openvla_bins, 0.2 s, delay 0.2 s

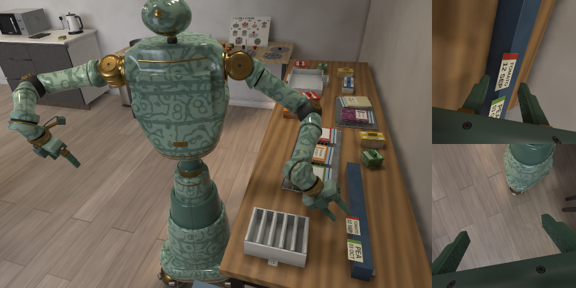R -548 58 1067, 21 60 77, 88 22 -41, 110. L 404 228 957, 71 68 19, 63 -50 -59, 44. Base. Camera 1702, -6 -83 -55

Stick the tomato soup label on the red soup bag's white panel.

128 128 128 128 128 128 255 139 138 131 128 128 128 102 128 128 128
